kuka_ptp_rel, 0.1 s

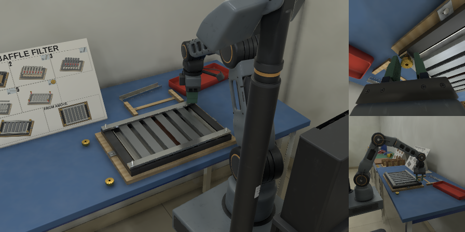R joints 15 20 100 0 61 108, 494 -118 51, -1 0 -100, -83 56 1, 33. Torso joints 394. Base. Camera -434 637 766, 67 -49 -56, -58 -81 1

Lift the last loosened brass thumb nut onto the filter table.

PTP_REL {A1 0.08, A2 -0.08, A3 0.11, A4 0.12, A5 -0.10, A6 12.09}
